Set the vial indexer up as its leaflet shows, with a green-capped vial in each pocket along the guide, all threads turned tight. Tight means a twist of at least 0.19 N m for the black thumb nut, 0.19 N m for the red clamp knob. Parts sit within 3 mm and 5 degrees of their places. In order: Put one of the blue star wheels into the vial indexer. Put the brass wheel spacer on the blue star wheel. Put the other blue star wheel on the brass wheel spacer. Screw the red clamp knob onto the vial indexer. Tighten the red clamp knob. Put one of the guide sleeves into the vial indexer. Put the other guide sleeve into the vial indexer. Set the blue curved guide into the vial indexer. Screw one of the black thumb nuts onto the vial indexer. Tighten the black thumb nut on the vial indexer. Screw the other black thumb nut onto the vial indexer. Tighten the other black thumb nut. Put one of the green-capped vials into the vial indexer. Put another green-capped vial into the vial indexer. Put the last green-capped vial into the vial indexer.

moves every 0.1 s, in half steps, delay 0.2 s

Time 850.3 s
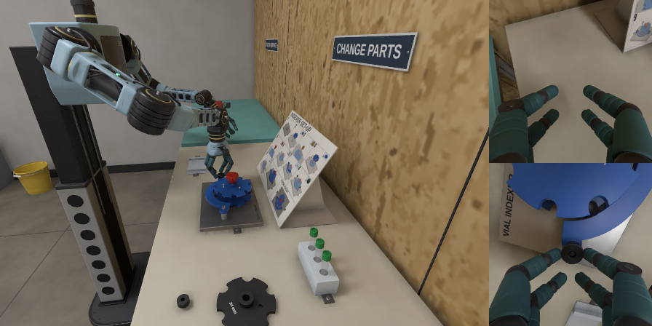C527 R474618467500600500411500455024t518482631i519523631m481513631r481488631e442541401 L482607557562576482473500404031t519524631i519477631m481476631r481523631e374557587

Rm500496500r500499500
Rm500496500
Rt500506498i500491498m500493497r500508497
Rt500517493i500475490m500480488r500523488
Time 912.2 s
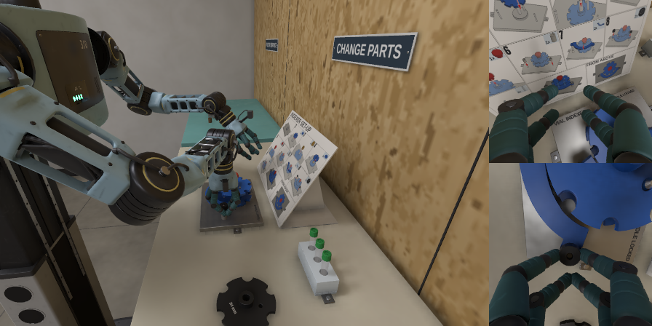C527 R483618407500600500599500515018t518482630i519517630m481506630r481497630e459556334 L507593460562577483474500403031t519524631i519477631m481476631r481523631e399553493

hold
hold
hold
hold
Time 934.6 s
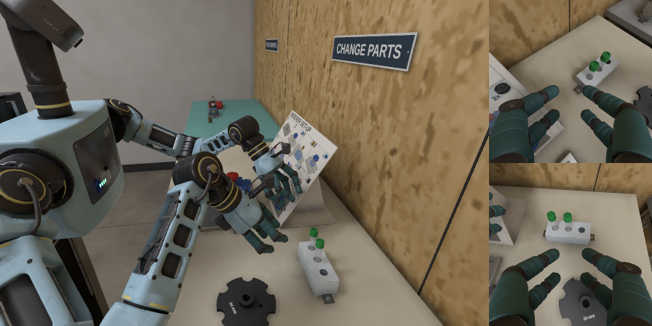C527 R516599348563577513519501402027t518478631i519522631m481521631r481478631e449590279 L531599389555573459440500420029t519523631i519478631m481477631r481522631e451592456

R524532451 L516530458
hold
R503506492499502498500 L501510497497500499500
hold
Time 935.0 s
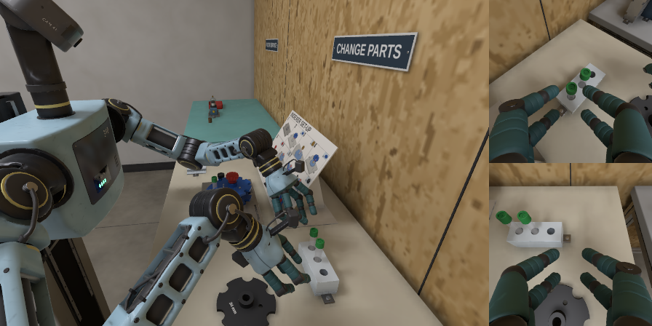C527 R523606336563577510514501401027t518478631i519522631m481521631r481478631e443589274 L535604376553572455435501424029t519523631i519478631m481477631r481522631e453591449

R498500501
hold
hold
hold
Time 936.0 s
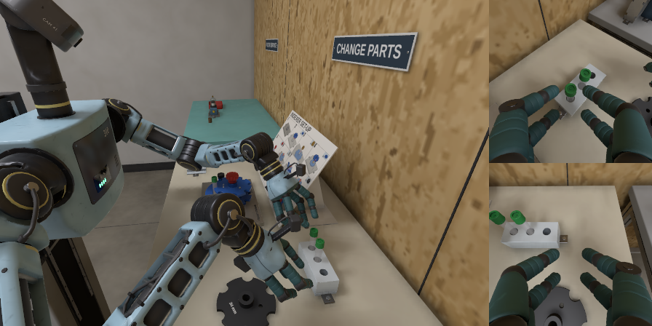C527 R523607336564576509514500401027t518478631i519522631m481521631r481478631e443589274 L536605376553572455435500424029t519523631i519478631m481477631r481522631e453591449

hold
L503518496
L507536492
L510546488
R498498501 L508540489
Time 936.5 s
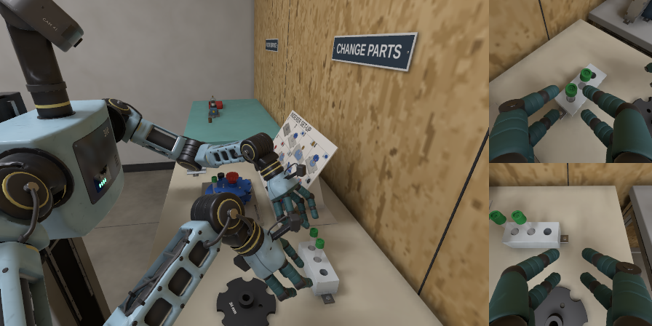C527 R523607336564576509514500401027t518478631i519522631m481521631r481478631e443589274 L536606376553572455435500424029t519523631i519478631m481477631r481522631e453591449

L503528494
hold
L498506501500502500500
L498500501t500495500i500505500m500505500r500495500
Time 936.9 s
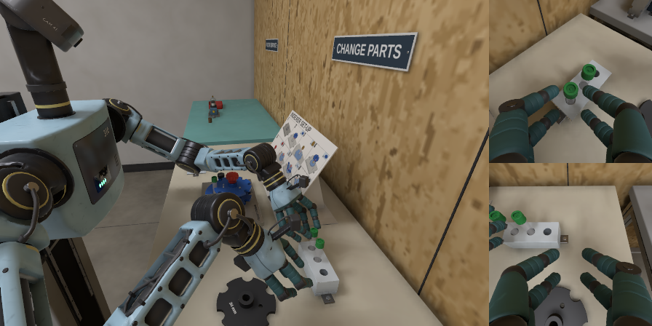C527 R523607336564576509514500401027t518478631i519522631m481521631r481478631e443589274 L538612374553572455435500424029t519523631i519478631m481477631r481522631e452593447

hold
Lt500495500i500505500m500505500r500495500
Lt500495500i500505500m500505500r500495500
Lt500495500i500505500m500505500r500495500
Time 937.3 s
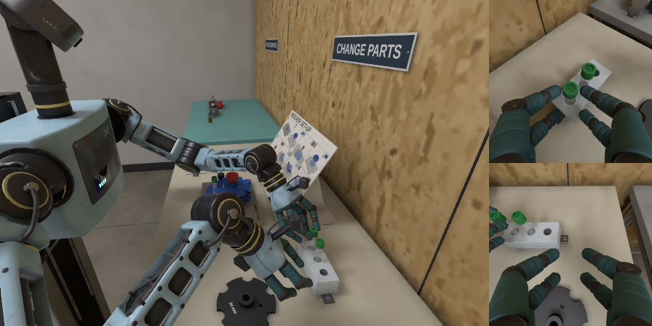C527 R523607336564576509514500401027t518478631i519522631m481521631r481478631e443589274 L538612374552572454434500425020t519518631i519482631m481481631r481518631e452593447

Lt500495500i500505500m500505500r500495500
Lt500501500i500500499m500505500r500495500
Li500500499m500505500r500495500
Lm500505500r500495500
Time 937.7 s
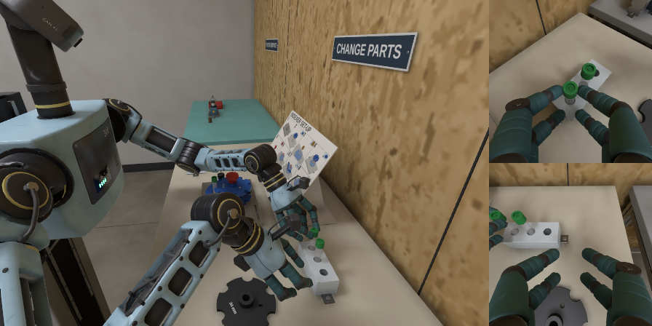C527 R523607336564576509514500401027t518478631i519522631m481521631r481478631e443589274 L538612374552572454434500425017t519516632i519483632m481486631r481514631e452593447

Lm500505500r500495500
Lm500505500r500495500
Lm500505500r500495500
Lt500495499i500505499m500504498r500495498
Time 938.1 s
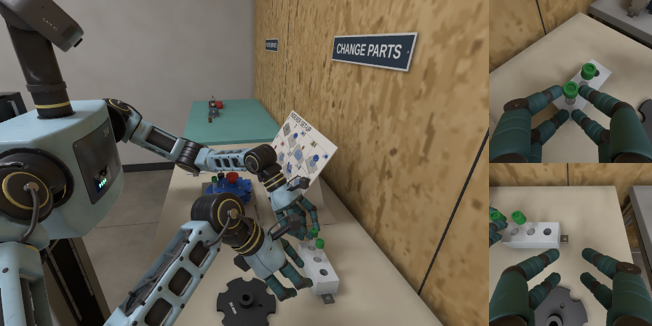C527 R523607336564576509514500401027t518478631i519522631m481521631r481478631e443589274 L538612374552572454434500425019t519517631i519483631m481492631r481508631e452593447

Lt500490497i500513496m500511494r500488494
Lt500486495i500520492m500518490r500482490
Li500520492m500518490r500482490
L496496502t500487495r500482490
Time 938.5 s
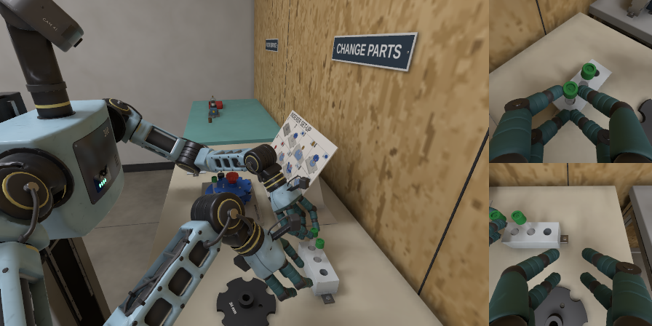C527 R523607336564576509514500401027t518478631i519522631m481521631r481478631e443589274 L538612374552572454434500425015t519515631i519484631m481494630r481505631e452593447

L498480501i500520491
L498460501
L498444501
L496434502
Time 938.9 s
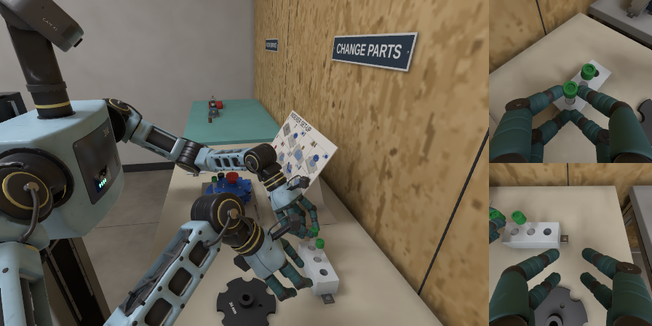C527 R523607336564576509514500401027t518478631i519522631m481521631r481478631e443589274 L538611374552572454434500425014t519514631i519485631m481494630r481505631e452592447

L496434502e514478493
L496440502
L498458501
L498474501
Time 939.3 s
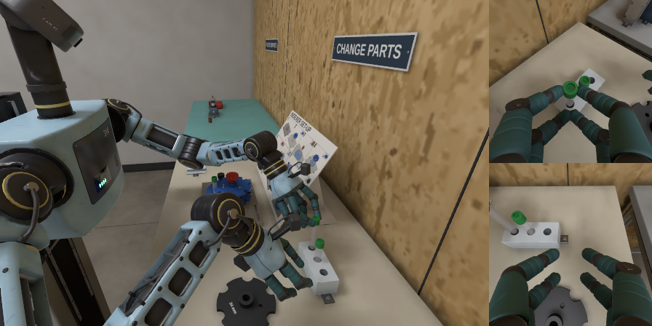C527 R523607336564576509514500401027t518478631i519522631m481521631r481478631e443589274 L538601374552572454434500425014t519514631i519485631m481494630r481505631e455588447

hold
hold
hold
hold
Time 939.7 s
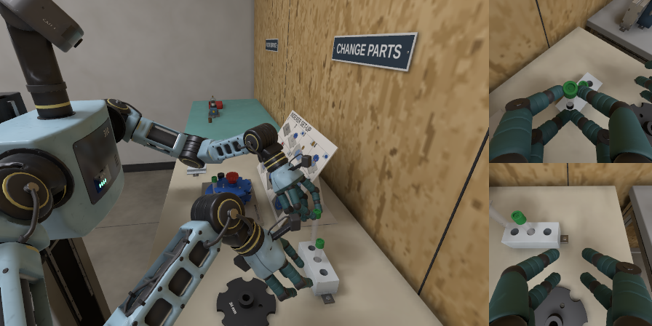C527 R523607336564576509514500401027t518478631i519522631m481521631r481478631e443589274 L538598374552572454434500425014t519514631i519485631m481494630r481505631e456587446

L496472505
L493444508
L481408524500504500500
L464386544500506500500
L441386569500512500500e504476550
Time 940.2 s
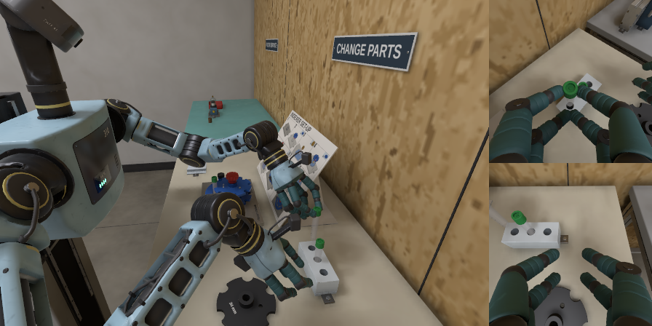C527 R523607336564576509514500401027t518478631i519522631m481521631r481478631e443589274 L537593375552572454434500425014t519514631i519485631m481494630r481505631e457584447

L424396592500516500500e490490568
L409418611500518500500e478504584
L400438624501520502500e467512592
L394456630501520502500e454520598
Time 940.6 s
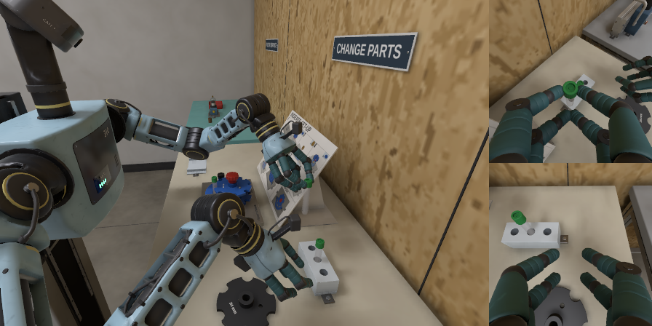C527 R523607336564576509514501401027t518478631i519522631m481521631r481478631e443589274 L529577384550572451430500428014t519514631i519485631m481494630r481505631e456582456

L391470632501520502500e444522597
L389482633501522502500e435524595
L389490633502522504500e425522598
L390498634502522504500e408510609
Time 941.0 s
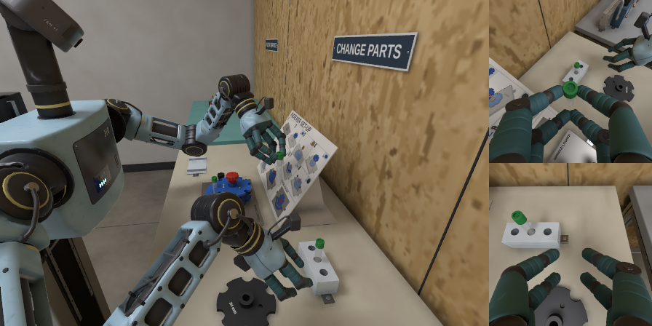C527 R523607336564576509514501401027t518478631i519522631m481521631r481478631e443589274 L516570401546571447424500435014t519514631i519485631m481494630r481505631e451585468

L389506633502522504500e395506607
L389514633504520503500
L388524631502520504500e361500597
L390538627501520502500
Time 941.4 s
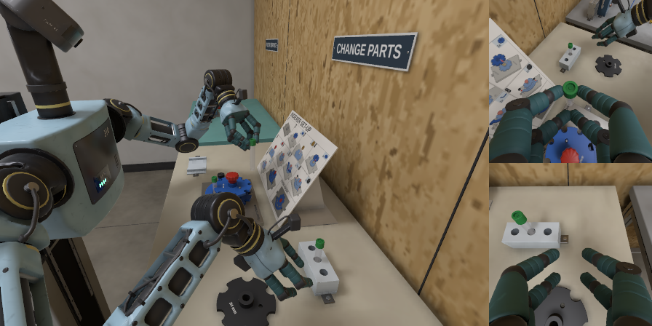C527 R523607336564576509514501401027t518478631i519522631m481521631r481478631e443589274 L499569421540571442418500443014t519514631i519485631m481494630r481505631e438588484

L396554620501520502500
L410578604503518501500
L428598583504514503500
L452600555504510503500
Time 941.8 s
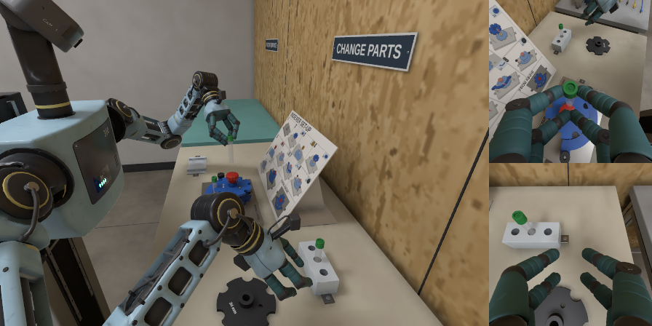C527 R523607336564576509514500401027t518478631i519522631m481521631r481478631e443589274 L483574441534571439413500451014t519514631i519485631m481494630r481505631e415590497

L471588531
L484558513
L493532504
hold
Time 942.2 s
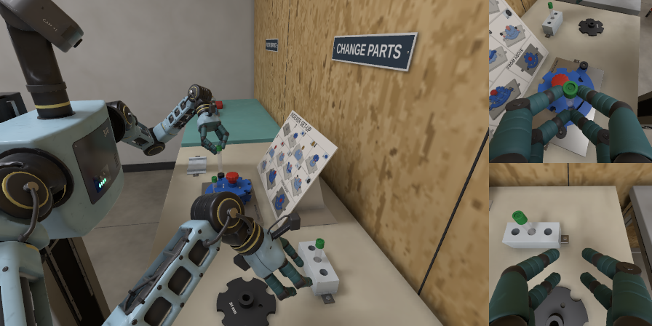C527 R523607336564576509514500401027t518478631i519522631m481521631r481478631e443589274 L474589452530571437410500457014t519514631i519485631m481494630r481505631e397598494

hold
hold
hold
hold
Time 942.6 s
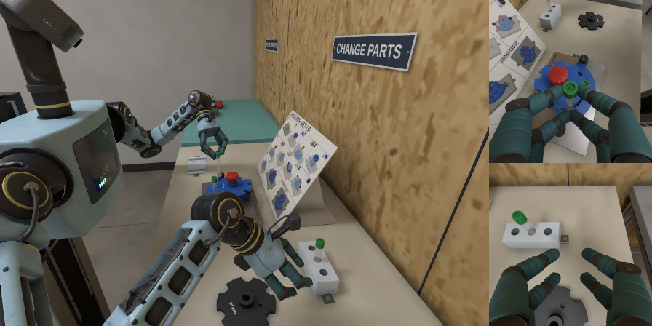C527 R523607336564576509514500401027t518478631i519522631m481521631r481478631e443589274 L473592452530572437410500457014t519514631i519485631m481494630r481505631e397599494

hold
hold
L498500496
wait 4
L497502499
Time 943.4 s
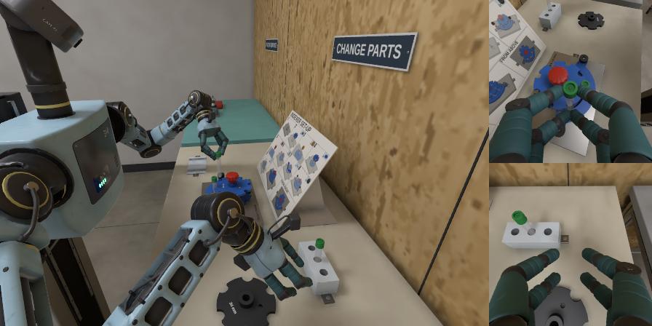C527 R523607336564576509514500401027t518478631i519522631m481521631r481478631e443589274 L473592452530572438410500457014t519514631i519485631m481494630r481505631e397599494

L497506499498500501500
L497512499
L498516501
L498518501
L498520501
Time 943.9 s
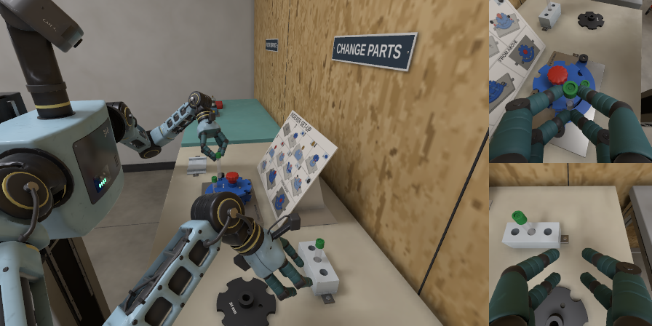C527 R523607336564576509514500401027t518478631i519522631m481521631r481478631e443589274 L473594452529572437410499457014t519514631i519485631m481494630r481505631e396599493

L497526499
L497532499e490516485
L497538499
L497540499
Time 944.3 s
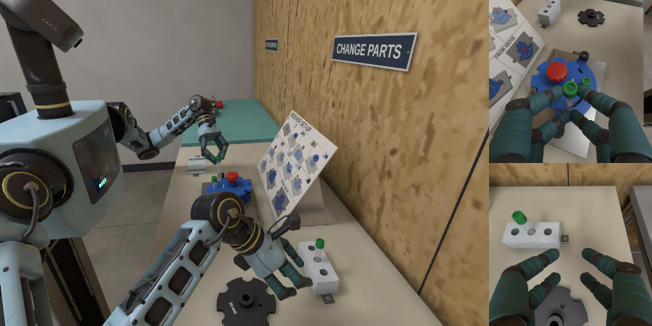C527 R523607336564576509514500401027t518478631i519522631m481521631r481478631e443589274 L473597452529572437410499457014t519514631i519485631m481494630r481505631e395600493

L497542499
L497542499
L497542499
L497540499
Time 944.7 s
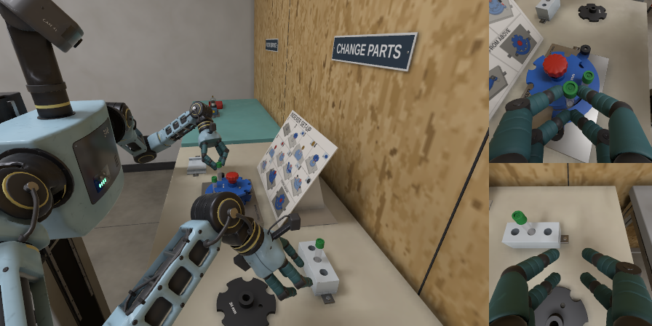C527 R523607336564576509514500401027t518478631i519522631m481521631r481478631e443589274 L473604452529572437410499457014t519514631i519485631m481494630r481505631e391603490

L497532499
L498524501
L497514499
hold
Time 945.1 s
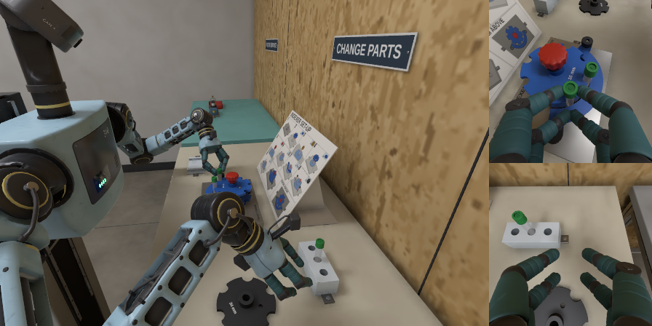C527 R523607336564576509514500401027t518478631i519522631m481521631r481478631e443589274 L473609452529572437410499457014t519514631i519485631m481494630r481505631e389605488

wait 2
Lt500491497i500516494m500514494r500487493
Lt500497499i500505498m500505498r500495498
Lt500501500i500499500m500499500r500501500
Lt500503500i500497500m500497500r500503500
Lt500505500i500495500m500495500r500505500
Lt500509500i500491500m500487500r500514500
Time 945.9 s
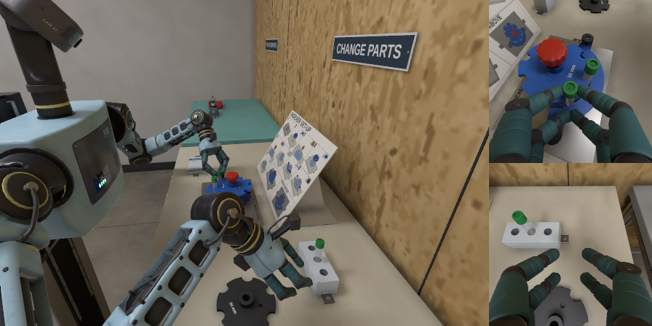C527 R523607336564576509514500401027t518478631i519522631m481521631r481478631e443589274 L473611452529572437410499457017t519516631i519483631m481493631r481506631e389605488

Lt500506500i500494500
Lt500502500i500499500m500490500r500511500
hold
Lt500498500
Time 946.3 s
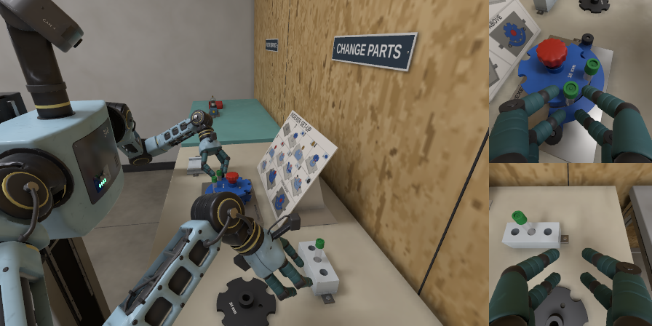C527 R523607336564576509514500401027t518478631i519522631m481521631r481478631e443589274 L473611452529572437410499457032t519523631i519476631m481482631r481518631e389605488

hold
hold
R507496517500498500500t500499500m500501500r500499500 L496474509
R517494536499496498500 L496450518500496500500
R530488566500490496500 L518424522503476501500
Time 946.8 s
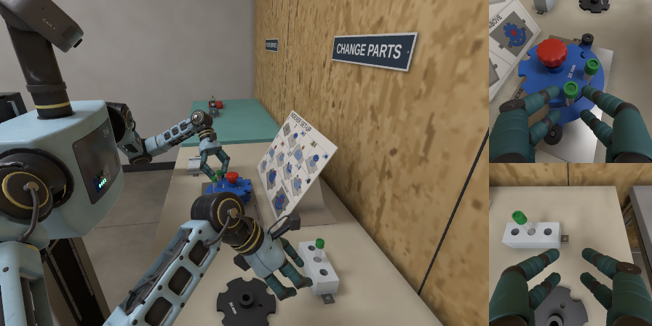C527 R523607336564576509514500401027t518478631i519522631m481521631r481478631e444589274 L473611452529572437410499457027t519521631i519478631m481479631r481521631e389605488

R542484589501486493500 L548416522504452503500
R547478604502482490500e561514574 L582424518506426503500e557472527
R547478604502482490500 L607440514506408503500e569470525
R539490583502484490500 L622458513506398503500e584470517
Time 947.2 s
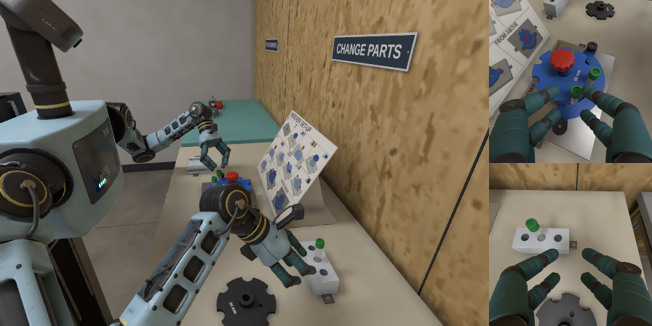C527 R528605346565575512518500402028t518477631i519522631m481522631r481477631e452593284 L477600455537573443417499445027t519521631i519478631m481479631r481521631e394601492

R531504558 L625470511505398502500e597472508
R518510531 L614480510504416500500
L594486507504440498500
L562492506501464497500
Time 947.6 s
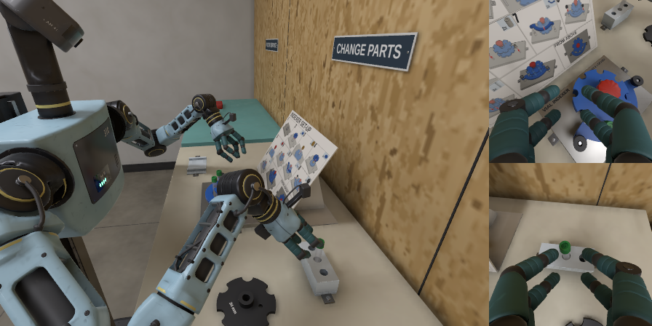C527 R534604359566573517526499403028t518477631i519522631m481522631r481477631e457594291 L496594458556577470454499411027t519521631i519478631m481479631r481522631e408596494

L533496503
hold
hold
hold
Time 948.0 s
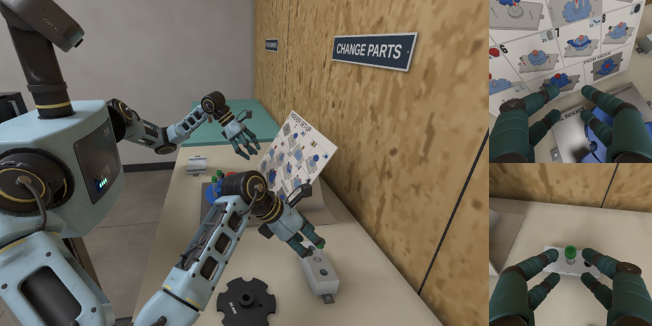C527 R535605360567572518526500403028t518477631i519522631m481522631r481477631e457594292 L506593459561577482472500404027t519521631i519478631m481479631r481522631e414595493

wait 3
R498500496
R500500496
hold
hold
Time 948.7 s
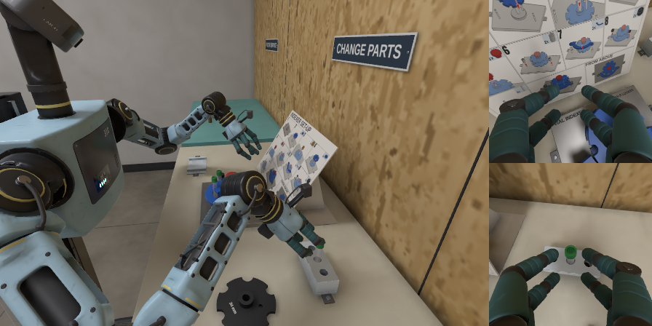C527 R535605360567572518526500403028t518477631i519522631m481522631r481477631e457594292 L506593459562577483474500404027t519521631i519478631m481479631r481522631e415595493

hold
hold
R504516503
R513534507
R515544508502500499500
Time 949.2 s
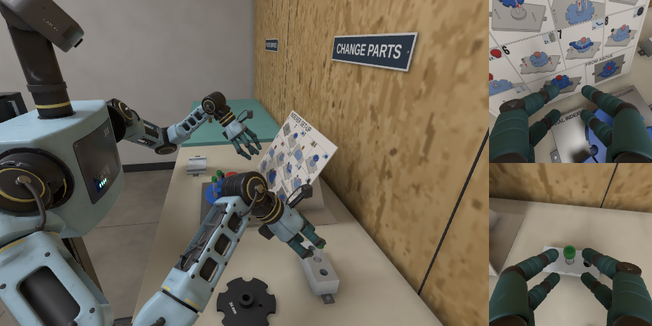C527 R535605360567572518526500403028t518477631i519522631m481522631r481477631e457594292 L506593459562577483474500404027t519521631i519478631m481479631r481522631e415595493

R514542506
R508528503
hold
hold
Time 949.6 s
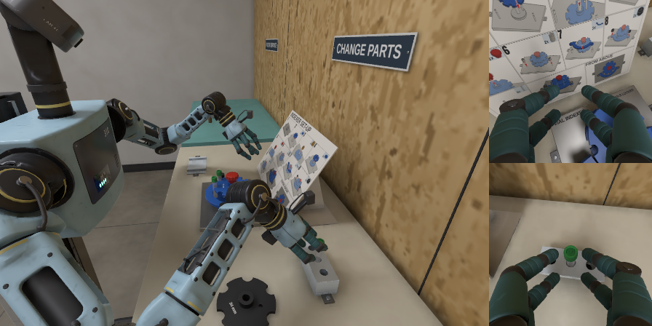C527 R538611361567572518526500403028t518477631i519522631m481522631r481477631e456596293 L506593459562577483474500404027t519521631i519478631m481479631r481522631e415595493

Rt500505500i500494499m500496500r500505500
hold
Rt500505500i500494500
Rt500505500i500495500m500496500r500505500
